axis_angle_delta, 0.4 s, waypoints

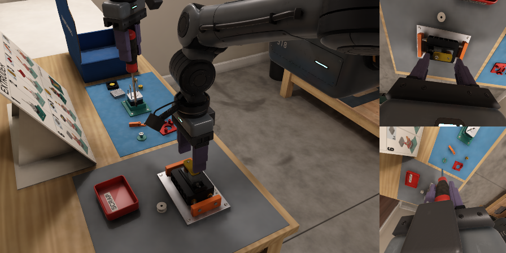R 454 -180 271, -1 1 -100, -80 -61 0, 30. L 408 48 108, 0 1 -100, 0 -100 -1, 60. Base. Camera 657 525 595, -36 -71 -60, -89 45 0

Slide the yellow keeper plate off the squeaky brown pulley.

right position: 0.0 0.1 0.0; rotation: 0.80 -0.04 0.60 0.1; gripper: 0.0
left position: 0.2 0.0 -2.0; rotation: 1.00 0.01 0.04 0.9
base: 0.0 0.0 0.0
